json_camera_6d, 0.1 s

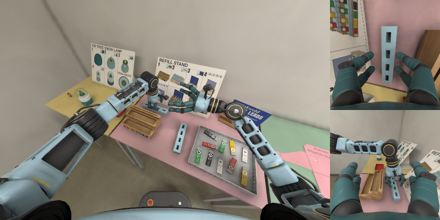R 54 -59 482, -90 -28 34, 43 -72 54, 112, tips 19 -66 131, 19 66 131, -19 66 131, -19 -66 131. L -54 -38 714, 9 46 88, -39 83 -40, 47, tips 19 31 131, 19 -32 131, -19 -32 131, -19 31 131. Base. Head 1 49. Camera 585, 0 -65 -76
{"right": {"position": [0.054, -0.059, 0.482], "rotation": [-0.089, -0.631, -0.770, 0.430, -0.722, 0.542], "gripper": 0.112, "thumb": [0.019, -0.066, 0.131], "index": [0.019, 0.066, 0.131], "middle": [-0.019, 0.066, 0.131], "ring": [-0.019, -0.066, 0.131]}, "left": {"position": [-0.054, -0.038, 0.714], "rotation": [0.916, 0.308, -0.259, -0.391, 0.830, -0.397], "gripper": 0.047, "thumb": [0.019, 0.031, 0.131], "index": [0.019, -0.032, 0.131], "middle": [-0.019, -0.032, 0.131], "ring": [-0.019, 0.031, 0.131]}, "base": [0.000, 0.000, 0.000], "head": [0.009, 0.861]}

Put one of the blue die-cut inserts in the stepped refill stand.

{"right": {"position": [0.055, -0.059, 0.482], "rotation": [-0.090, -0.632, -0.770, 0.429, -0.722, 0.542], "gripper": 0.112, "thumb": [0.019, -0.066, 0.131], "index": [0.019, 0.066, 0.131], "middle": [-0.019, 0.066, 0.131], "ring": [-0.019, -0.066, 0.131]}, "left": {"position": [-0.050, -0.023, 0.727], "rotation": [0.916, 0.305, -0.262, -0.390, 0.835, -0.388], "gripper": 0.046, "thumb": [0.019, 0.031, 0.131], "index": [0.019, -0.031, 0.131], "middle": [-0.019, -0.031, 0.131], "ring": [-0.019, 0.031, 0.131]}, "base": [0.000, 0.000, 0.000], "head": [0.010, 0.861]}
